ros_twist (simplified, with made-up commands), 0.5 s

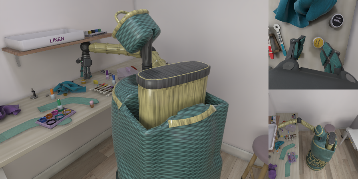R 874 85 63, -3 17 -98, 99 12 -1, 60. Base. Camera -613 392 597, 81 -40 -42, -46 -89 -4

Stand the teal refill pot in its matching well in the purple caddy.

twist: {linear: {x: 0.197, y: -0.097, z: -0.006}, angular: {x: -0.26, y: -0.05, z: 0.41}}
gripper: {position: 0.060}
cmd_vel: {linear: {x: 0.000, y: 0.000}, angular: {z: 0.000}}
